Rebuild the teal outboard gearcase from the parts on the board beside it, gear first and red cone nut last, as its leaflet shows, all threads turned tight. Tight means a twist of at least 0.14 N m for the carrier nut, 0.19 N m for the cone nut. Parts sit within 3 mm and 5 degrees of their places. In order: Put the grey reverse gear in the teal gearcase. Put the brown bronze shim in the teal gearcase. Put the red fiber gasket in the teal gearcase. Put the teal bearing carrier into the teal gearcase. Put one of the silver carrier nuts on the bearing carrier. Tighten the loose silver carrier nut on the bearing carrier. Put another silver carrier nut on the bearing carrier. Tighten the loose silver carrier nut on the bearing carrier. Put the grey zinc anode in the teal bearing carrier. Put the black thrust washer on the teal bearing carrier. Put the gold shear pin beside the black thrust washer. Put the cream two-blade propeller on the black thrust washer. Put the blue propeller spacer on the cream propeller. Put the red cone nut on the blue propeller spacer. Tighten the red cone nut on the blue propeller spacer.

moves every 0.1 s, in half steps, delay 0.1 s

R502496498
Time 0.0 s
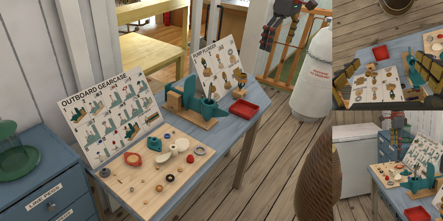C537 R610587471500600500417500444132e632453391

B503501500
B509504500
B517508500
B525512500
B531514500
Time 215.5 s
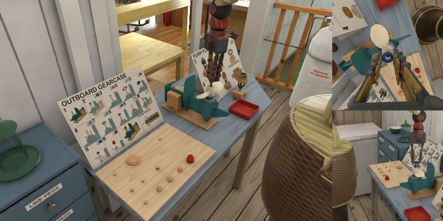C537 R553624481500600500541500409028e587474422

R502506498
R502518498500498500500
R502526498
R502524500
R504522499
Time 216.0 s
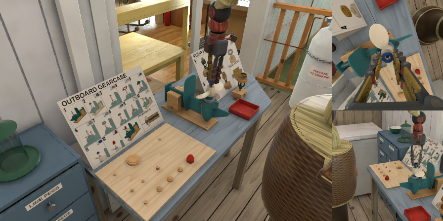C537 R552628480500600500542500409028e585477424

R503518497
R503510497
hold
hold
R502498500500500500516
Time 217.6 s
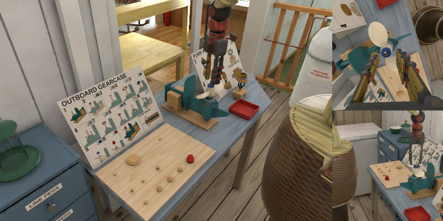C537 R551624475500600500545500411044e585472418

R459510392500478500500
R459518394498478500500
R462524398498478500500
R465540403498478500500
R469558411498478500500
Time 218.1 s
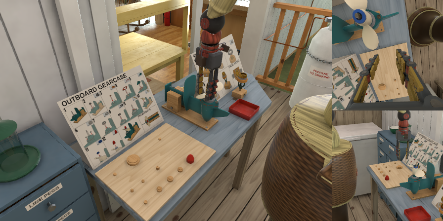C537 R539629448501600501562500421044e577471406

R472574418498478500500
R472582428498478502500
R475588430498480502500
R477588431498480502500
R477586431498478502500
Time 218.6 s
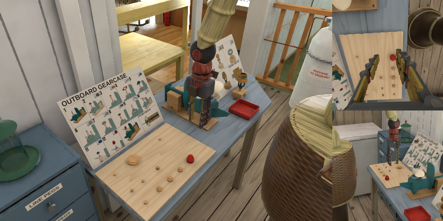C537 R531649428501600500575500434044e561485404

R478586435498480502500
R484586454500486502500
R493584475500492502500
R498572492
R502560498
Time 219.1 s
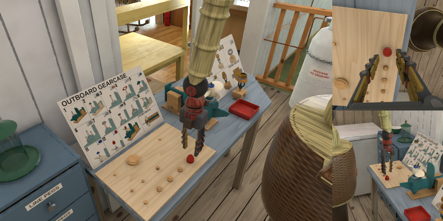C537 R526672416501600500583499445044e548503403

R504550499
R504540499
R502522500
hold
hold
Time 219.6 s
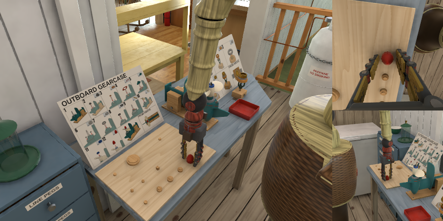C537 R526682416500600500583500445044e545511405

hold
hold
R504498499500500500478
hold
hold
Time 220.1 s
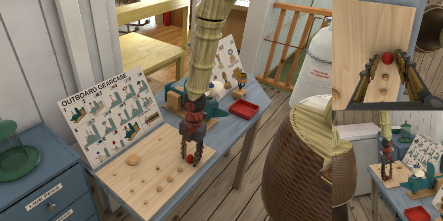C537 R527683416500600500583500445044e545511405

R502496500
hold
hold
hold
hold
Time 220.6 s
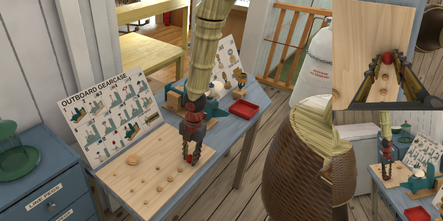C537 R526682416500600500583500445030e545511405

hold
R502496500500500500490
hold
hold
R502492500
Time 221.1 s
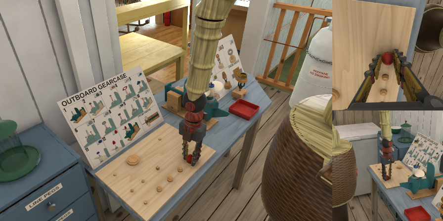C537 R526682416501600500583500445029e545511405

R502470500500498502500
R505444505500496502500
R511420522500488500500
R519408541500478498500
R524404554500472498500
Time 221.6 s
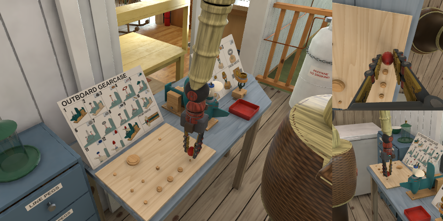C537 R528668420500600501588501452029e552498405

R527404558500470498500
R525404560500468500500
R523402560500468500500
R525402560500468498500
R527404560500468498500
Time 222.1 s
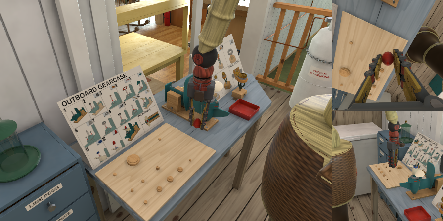C537 R534644435499600500597501478029e568479407

R529410567500466498500
R532420575500466498500
R537440588500466498500
R539458598502466500500
R545472603502468500500
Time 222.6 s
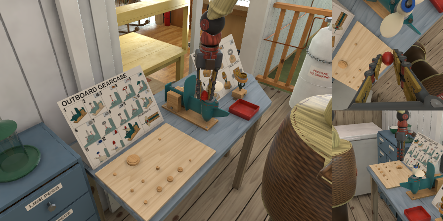C537 R543626455499600500600501508029e581470411

R543474603502468500500
R541478597502470498500
R537484586502474498500
R529496561502482500500
R518504537502488500500
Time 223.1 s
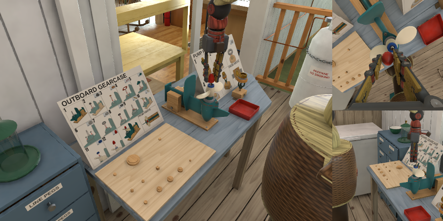C537 R552623478500600500595500531029e587472421

R509504514
R505500503
hold
hold
R502506500
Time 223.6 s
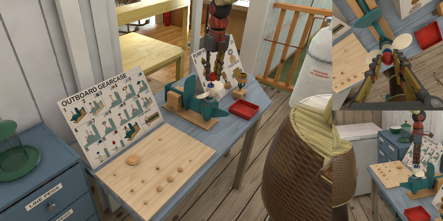C537 R553623480500600500594499533029e587473422

R500514500
R500518500
R500512500
R503510497
R503508497500500502500
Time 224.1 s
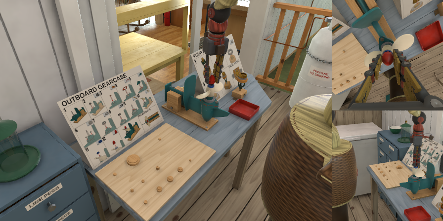C537 R553627481500600500594499533029e586476424

R502504500
hold
hold
R502502500500542500500
R502502500500586500500
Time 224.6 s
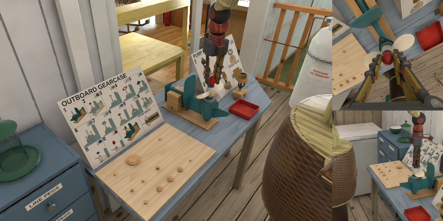C537 R553628480500600500597500524029e585476424

R502502500500610500500
R502502500500612500500
R502502500500612502500
R502502498500612500500
R502502498500612500500
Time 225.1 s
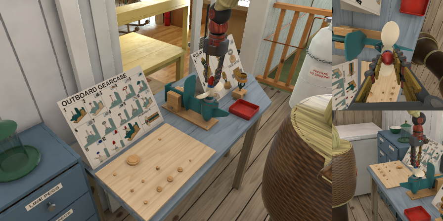C537 R553628481500600500574500433029e585476424

R502502498500612502500
R502502498500612500500
R500502498500610500500
R500502498500610500500
R500502498500612500500
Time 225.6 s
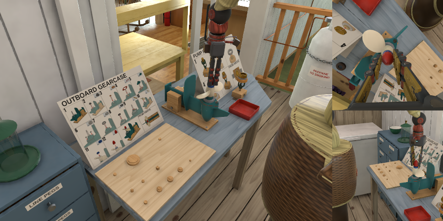C537 R553628481500600500486500401029e585476424

R500502498500612500500
R500502498500612500500
R500502500500612500500
R500502500500612500500
R500502500500612500500
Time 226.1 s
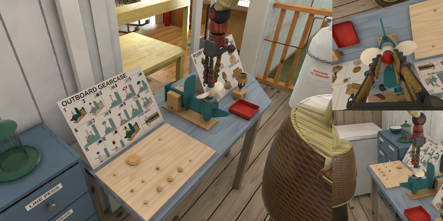C537 R553628480500600500410500457029e585477425

R500502500502612500500
R500502500502612500500
R500502500500612500500
R500502500500610500500
R500502500500610500500
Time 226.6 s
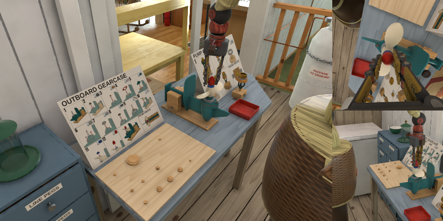C537 R553628480499600500414500552029e586476425

R500502500500612500500
R500502500500612498500
R500502500500612498500
R500502500500612500500
R500502500500612500500
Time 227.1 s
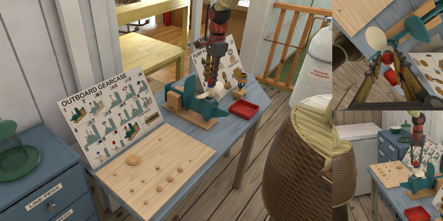C537 R553628480500600500496500600029e585476424

R500502500500612500500
R502502500500610500500
R502502500500604500500
R502502500500568500500
R502502500500528500500
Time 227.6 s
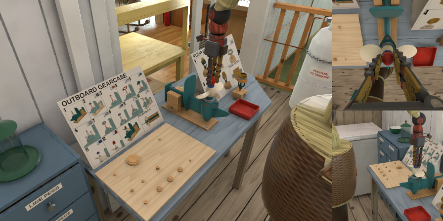C537 R553628480500600500573500568029e585476424

hold
hold
R502502500500502500512
hold
R502502500500500500500
hold
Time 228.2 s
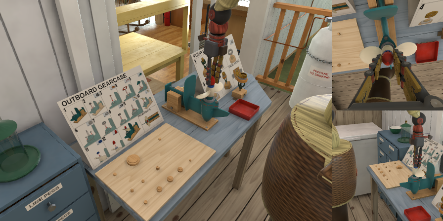C537 R553628480500600500575500566030e585477425

hold
hold
hold
R503492497
R502492498500492500500
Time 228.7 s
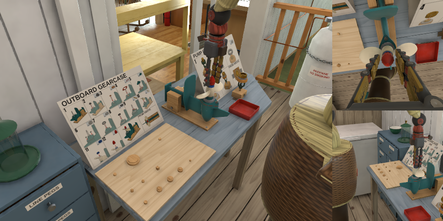C537 R553629480500600500575500566041e585476424

R502494500500454500500
R502496500500414500500
R502498500500390500500
R502498500498386500500
R503498497498384500500
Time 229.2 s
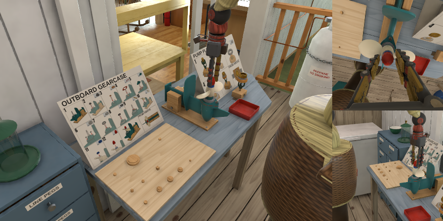C537 R552628481500600500523500597041e585476424

R504496499500384502500
R504496499500384502500
R502496500500386500500
R502498500500386500500
R502498498500386500500
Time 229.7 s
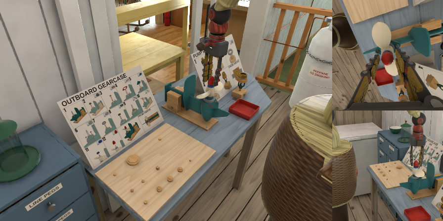C537 R553628481500600500429500570041e585476424

R503496497500384500500
R502496500500384500500
R502496500500386500500
R502498500498386500500
R504498499498384500500
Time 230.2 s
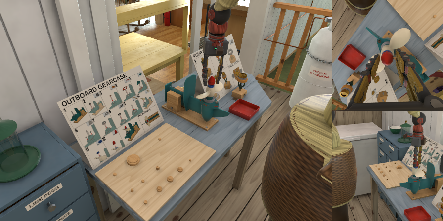C537 R552628481500600500403500475041e585476424

R504498499500384502500
R502496498500386502500
R502496498500386500500
R502496500500384500500
R504498499500384500500
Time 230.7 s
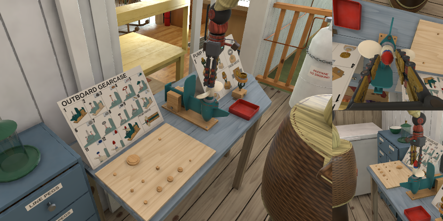C537 R552628480500600500471500404041e586476424

R504498499500386502500
R502498498500386502500
R502496500500384502500
R502496500500384500500
R504496499500386500500
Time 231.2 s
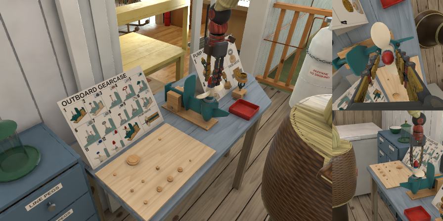C537 R553628481500600500568500426041e586476424

R502498498500386500500
R502496498500384502500
R502496498500392502500
R504496499500430500500
hold
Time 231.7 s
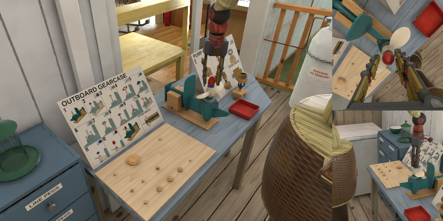C537 R552628480500600500599500515041e586476424

hold
hold
R502498500500502502478
hold
R503496497500502500500
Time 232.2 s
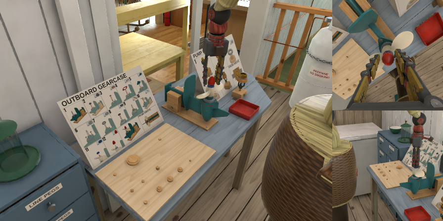C537 R552628481500600500598500519041e586477424

R503496497500502500500
R502496498500504500500
R502498500
R502498500500502500500
R502498500500510500500
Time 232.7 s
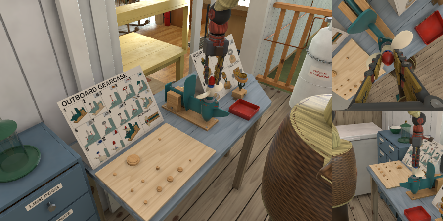C537 R553628480500600500599500517030e586476424

R502498500500548500500
R502498500500588500500
R502498500500610500500
R502498500500614500500
R502498500500614500500
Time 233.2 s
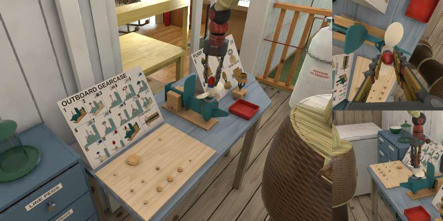C537 R553628480500600500585500447029e586476424

R502498500500614498500
R502498500500614498500
R502498500500614498500
R502498498500614500500
R502498498500614500500
